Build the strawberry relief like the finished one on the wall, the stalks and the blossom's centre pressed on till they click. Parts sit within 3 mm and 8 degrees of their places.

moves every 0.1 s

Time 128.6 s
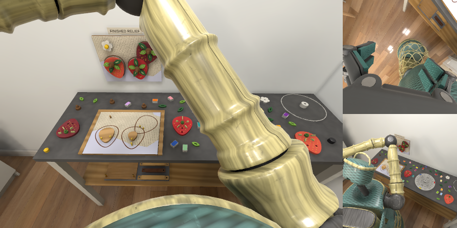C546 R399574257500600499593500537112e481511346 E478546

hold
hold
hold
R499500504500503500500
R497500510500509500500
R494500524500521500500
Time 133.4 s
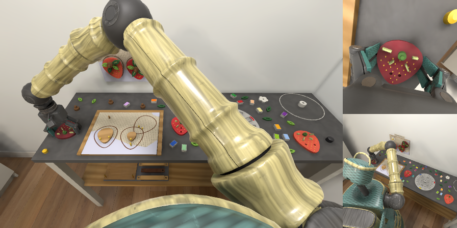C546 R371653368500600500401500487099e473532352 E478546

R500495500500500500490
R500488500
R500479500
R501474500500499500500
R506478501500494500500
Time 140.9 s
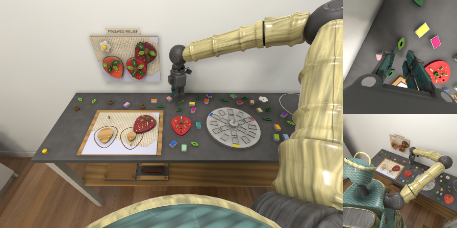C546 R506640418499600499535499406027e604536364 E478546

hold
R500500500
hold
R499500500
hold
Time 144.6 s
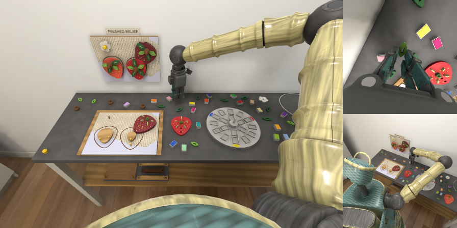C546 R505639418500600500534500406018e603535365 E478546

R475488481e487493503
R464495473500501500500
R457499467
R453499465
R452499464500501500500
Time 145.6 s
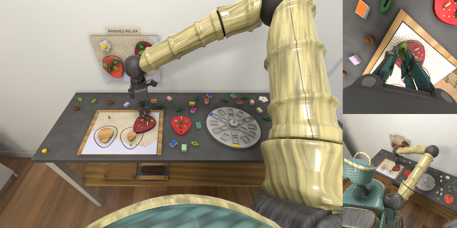C546 R462637386501600501533500405018e569524372 E478546

R485507488499501501500
R493503495
R497501498
R499500499
hold
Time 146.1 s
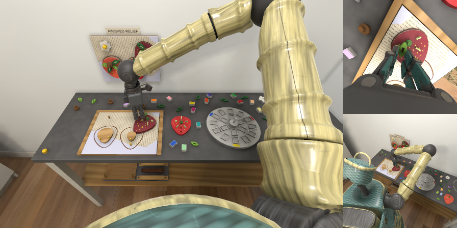C546 R458639383500600500532500405018e564525373 E478546

hold
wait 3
R499501496
R497502493
R495502491
R495502491
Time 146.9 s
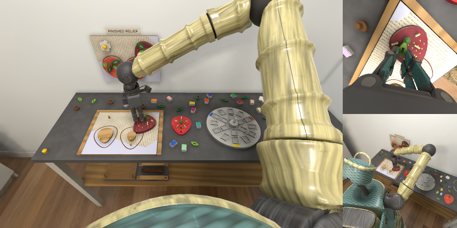C546 R456639380500600500532500405018e563525373 E478546

R497504495
R499506499
R499506500
R499505500
R499504499
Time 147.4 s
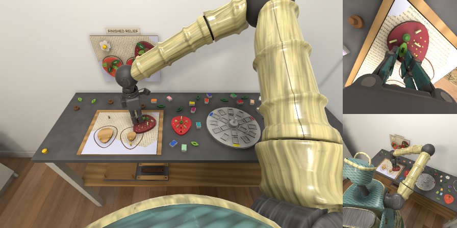C546 R456642379500600500532500405018e561526374 E478546

R500504499
R500504500
R500504500
hold
hold
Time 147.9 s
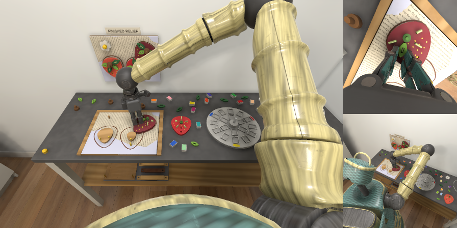C546 R456644379500600500532500405018e560527374 E478546

R500500500
hold
R500500500500500500510
R500500500500500500505
hold
hold
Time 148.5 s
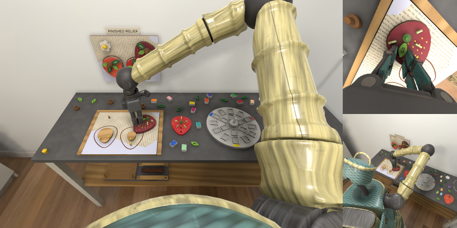C546 R456644379500600500532500405023e560527374 E478546

R500499499
R500495499
R499489500
R499483500
R501481500500500500514
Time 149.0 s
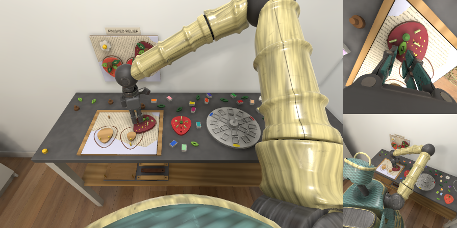C546 R456640379500600500532500405023e561525373 E478546

R507486503500498500500
R515493508500496500500
R528498515500493500500
R541499522500490500500
R550499526500487500500
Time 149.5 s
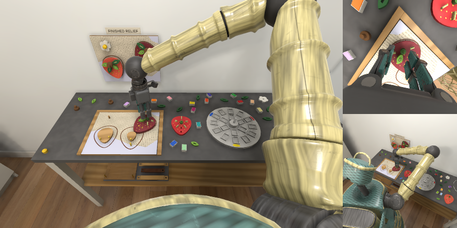C546 R467636385500600500541500409037e575525371 E478546

R554500528500486499500
R555501529500486499500
R554500529500486500500
R552501528500487500500
R550503527500488499500
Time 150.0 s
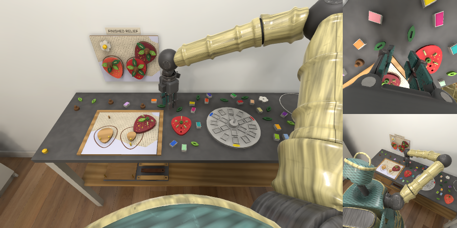C546 R497636401499600500564500423037e603533364 E478546

R541507522500490499500
R530509516501492499500
R517507509501495499500
R507503505
R502501502
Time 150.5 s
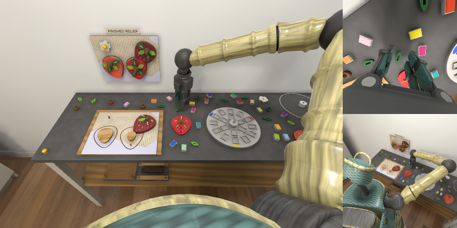C546 R511640409500600500573500432037e613538360 E478546

hold
hold
R499500499
R498500499500499500500
hold
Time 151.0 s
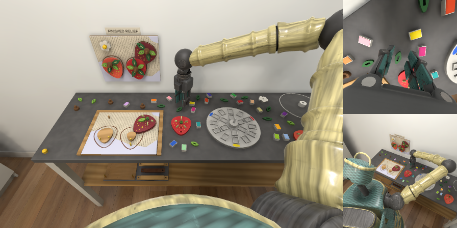C546 R511640409500600500573500432037e613538360 E478546

R500499500500500500500
hold
hold
R499500499
hold
R499500499
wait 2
R500506499
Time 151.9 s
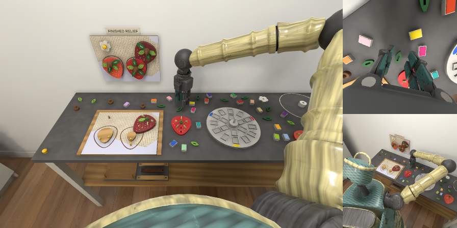C546 R511640409500600500573500432037e613538360 E478546

R500512499500501500500
R500517500
R500517501
R500514500
R499510499
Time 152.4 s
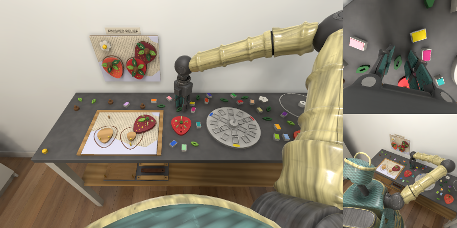C546 R512648409500600500573500431037e611540362 E478546

R499506499
hold
R500500500
R500500500500500500477
hold
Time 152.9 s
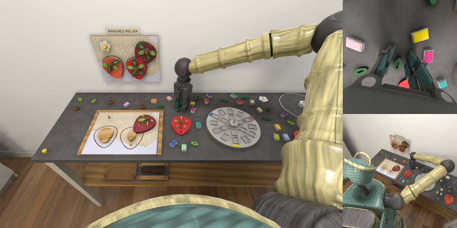C546 R512650409500600500573500431036e611541362 E478546

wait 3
R499500499500500500493
R499500499500500500504
R500500500
R500500500
hold
hold
R500495500
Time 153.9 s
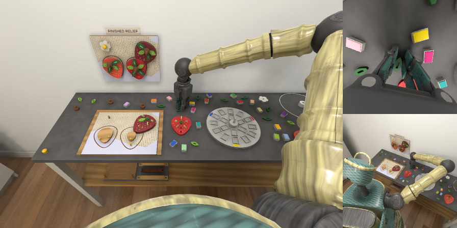C546 R512650409500600500573500431020e611541362 E478546

R500488500
R499478499
R498472499500499499500e505493495
R493474498500495499500e500494498
R485480495500488500500e493492501
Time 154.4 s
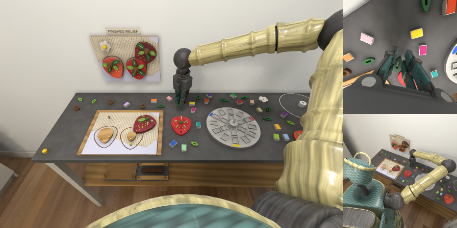C546 R509638408500600500576500435020e612538360 E478546

R471488491500476500500
R459494487500465500500
R451499484500458500500
R448500483500454500500
R446500482500453500500
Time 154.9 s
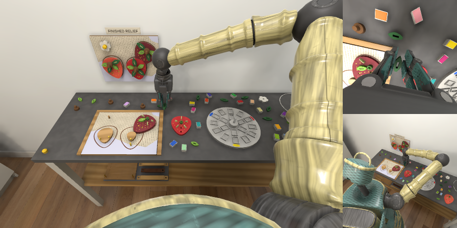C546 R489635401500600500600500494020e596535368 E478546

R446499482499453500500
R447501482499455500500
R450503484500458501500
R460507487500465501500
R471509490500474501500
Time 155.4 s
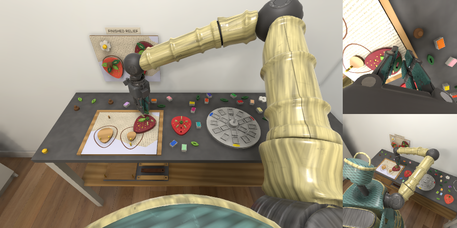C546 R460638392501600500571500571020e573536376 E478546

R482507494500484501500
R492504497500492500500
R497501499
hold
hold
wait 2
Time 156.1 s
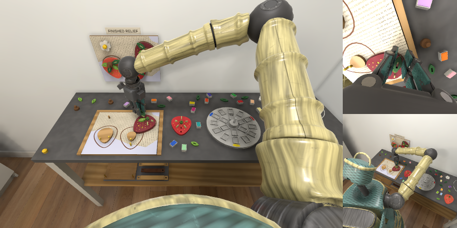C546 R457639391500600500562500578020e568538377 E478546

hold
R501500500
hold
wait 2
R500501499
R501503499500499500500
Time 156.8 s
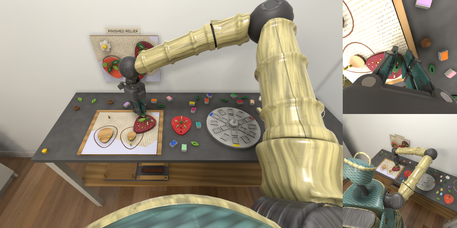C546 R457640391500600500562500578020e568538377 E478546

R500505499
R500505500
R500505500
R500504499
R499504499
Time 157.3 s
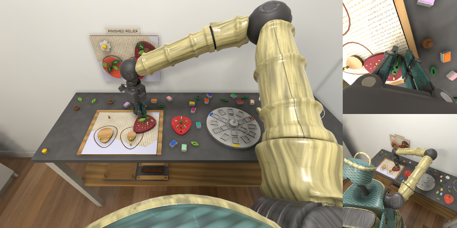C546 R457642391500600500562500579020e568539378 E478546

R499504500
R500504500
R500504500
hold
hold
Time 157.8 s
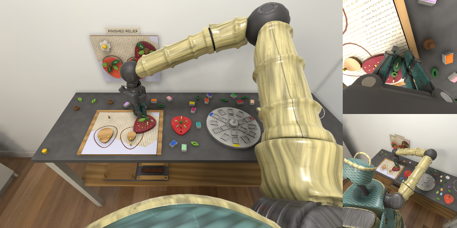C546 R457644391500600500562500579020e568540378 E478546

hold
R500500499
hold
R501500500
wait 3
R499500500500500500510
R500500500500500500505
hold
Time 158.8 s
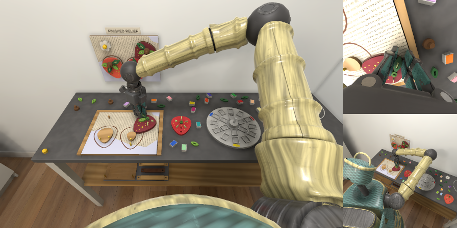C546 R457644391500600500562500579020e568540378 E478546

hold
hold
hold
hold
hold
R499499499
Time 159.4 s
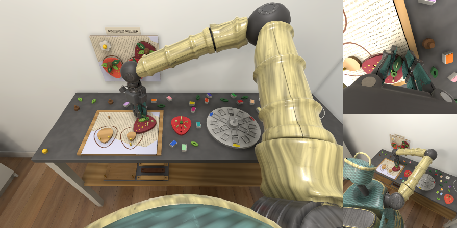C546 R457644391500600500562500579025e568540378 E478546

R499495499
R500489500
R500483500
R498480500500501500510
R493484500500503500500
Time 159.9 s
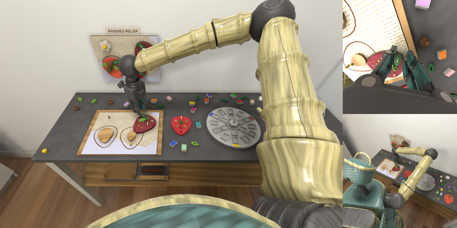C546 R457637391500600500563500578031e569537377 E478546

R485492502500506500500
R470498506500513500500
R456500511500519500500
R447500516500522500500
R444499520501524500500
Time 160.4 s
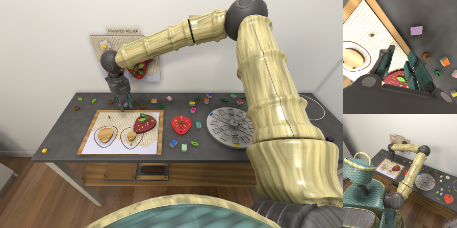C546 R436635397500600500583500555035e551536379 E478546

R442499524501524500500
R442500527501524501500
R441500530501525501500
R441501534501525500500
R443502537501524500500
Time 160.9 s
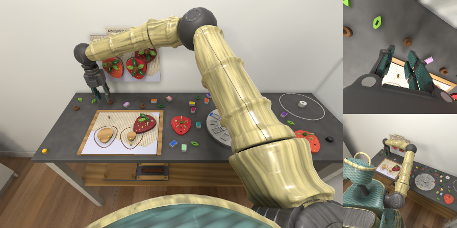C546 R404635413501600499599499512035e517543377 E478546

R448504536501522501500
R458507531501518501500
R468509526502514501500
R481508517502509501500
R491504509
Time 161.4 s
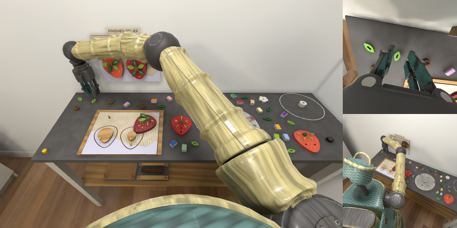C546 R387639426500600499599500486035e491557371 E478546

R498501504501501500500
hold
hold
hold
hold
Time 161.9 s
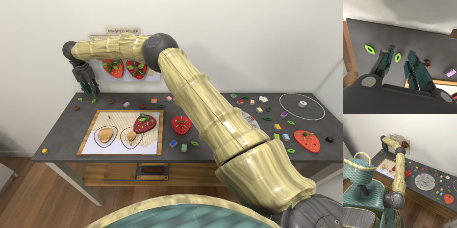C546 R386639427500600500599500485035e490558371 E478546

hold
R501500501
R500500501
hold
hold
hold
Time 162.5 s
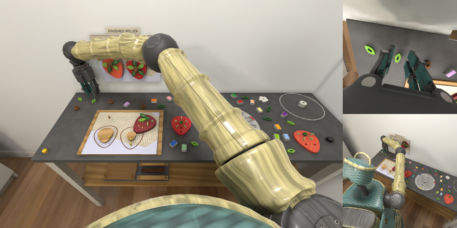C546 R386639427500600500599500485035e490558371 E478546

R500505500500501500500
R499512499500502500500
R499518499
R499518500500501500500
R500515500
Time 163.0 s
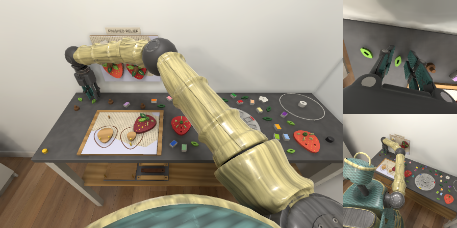C546 R386646427500600500599500483035e489562371 E478546

R500511499
R500506499
R500503500
hold
hold
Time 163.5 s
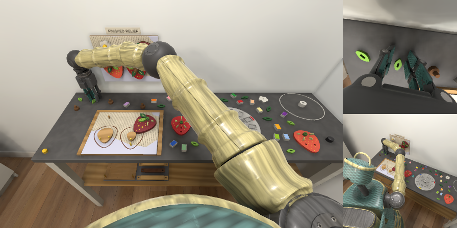C546 R386649427500600500598500483035e488564371 E478546

R500500499501501500477
hold
R500499500500500500500
hold
hold
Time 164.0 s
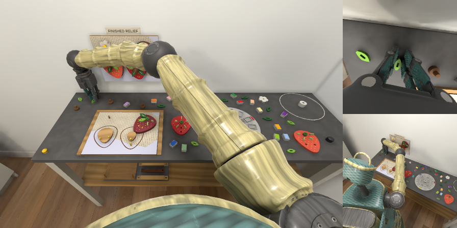C546 R386649427500600500598500482018e488563371 E478546

R500500499500500500493
hold
hold
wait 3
R501499500
hold
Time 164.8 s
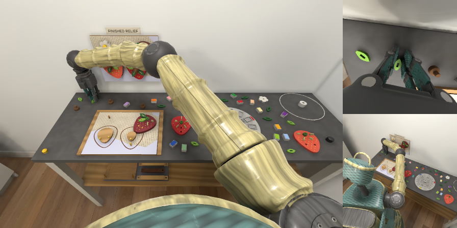C546 R386649427500600500598500482018e489563371 E478546

hold
R500500500
hold
R500499500
R500494500
R500488500
R500479500
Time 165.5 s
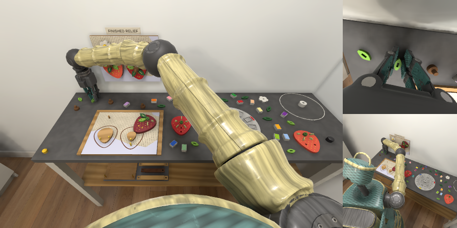C546 R386647427500600500598500482018e489562371 E478546

R501472499
R508472495500504500500e512476502
R517477490500510500500
R533485482500519500500
R548493475499528500500
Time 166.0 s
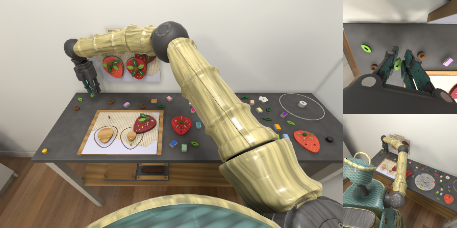C546 R394635423500600501594500467018e500548373 E478546

R558497469499534501500
R563499466499537500500e561458503
R565499465499537500500e557458498
R564499465499537500500e555461494
R566500465499538500500e553463490
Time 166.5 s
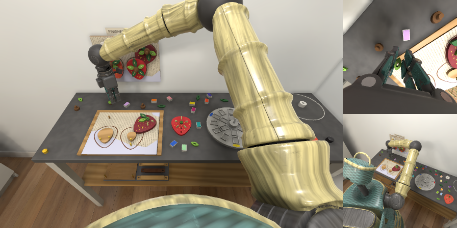C546 R427634405499600502553502415018e533526374 E478546

R566501465498539499500
R565500465498538499500
R564501465499538499500
R562502466499536499500e539468479
R557505468499534499500
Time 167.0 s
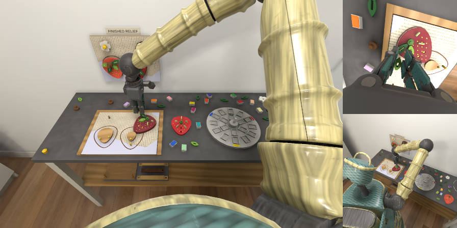C546 R461635387499600501486501401018e558508365 E478546

R546509473499528499500
R535512480500521499500
R522509489500513499500
R511505494500507500500
R505502498
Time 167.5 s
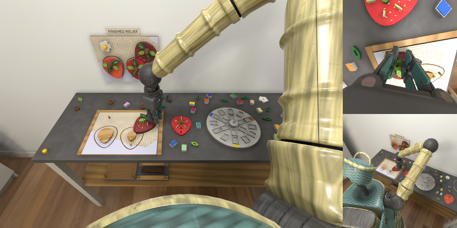C546 R478639377500600501453500412018e566501359 E478546

hold
hold
R498500500
hold
hold
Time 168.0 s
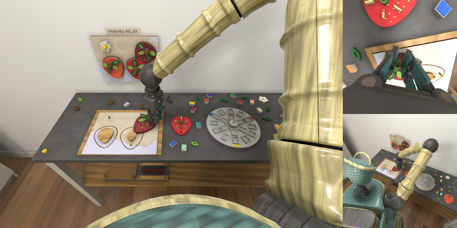C546 R478639377500600501453500412018e566501359 E478546

hold
R498501499500501500500
R497503499
R498505500
R499506500
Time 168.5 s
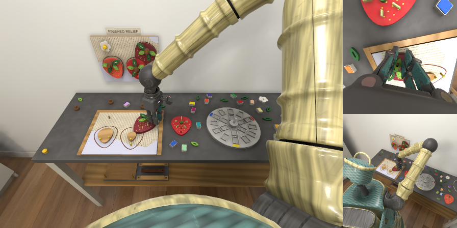C546 R478641377500600500452500412018e565502360 E478546

R500505500
R500504499
R499504499
R499504500
R500505500
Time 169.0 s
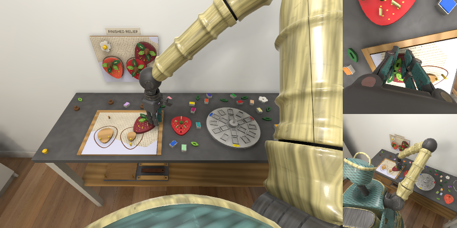C546 R477643377499600501452500412018e564502361 E478546

R500506500
R499504500
hold
hold
R500500500500500500510
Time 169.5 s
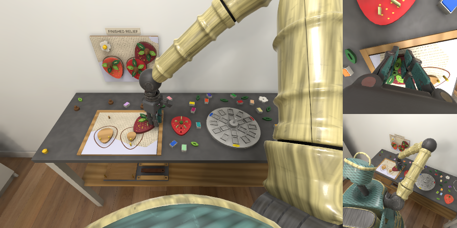C546 R477644377500600501452500412018e563503361 E478546

R500500500500500500505
hold
hold
R500499499
R500494499
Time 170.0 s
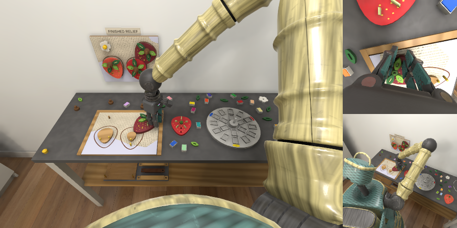C546 R478644377500600500452500412023e563503361 E478546

R500489500
R500482500
R501479500499500500514
R507483503
R516491507
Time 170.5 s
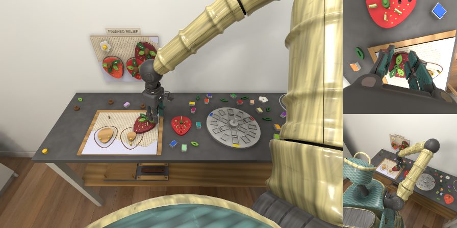C546 R480635378499600500452500412037e569500358 E478546

R531497514500499499500
R545499520
R554499524500498500500e551509488
R560500526e554511486
R561500527500498500500
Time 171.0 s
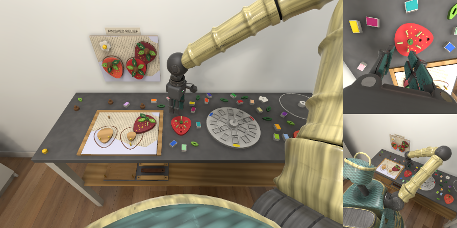C546 R507635390499600500454500411037e593505353 E478546

R560500528
R560500528501498499500
R561500528
R561499527500499499500
R561499527500498499500
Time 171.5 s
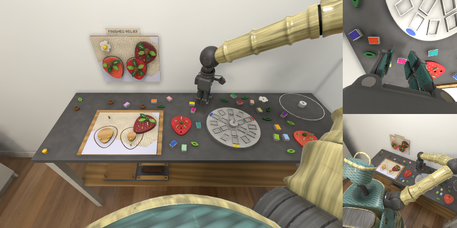C546 R540635405499600500457499410037e621516342 E478546

R561500528
R560501528500498499500
R558502527
R555505525501499499500
R545508521501499499500e513512492
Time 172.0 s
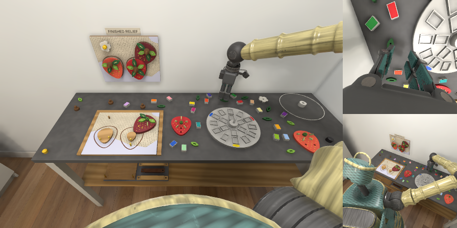C546 R571637419499600500460499408037e639528333 E478546

R533510516e507509497
R519507510500499498500
R509504504
R503501501501500499500
R500500500
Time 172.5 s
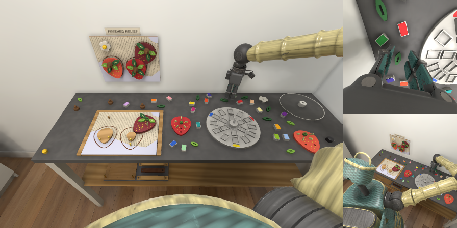C546 R579640422500600500461500408037e641531332 E478546

R498499500
hold
hold
hold
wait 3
R499499499
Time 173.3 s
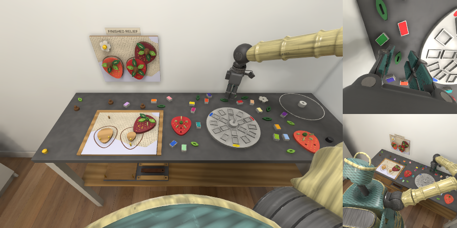C546 R579640422500600500461500408037e641531332 E478546

hold
hold
hold
R499506500500499500500
R499512500500498500500
R499516500
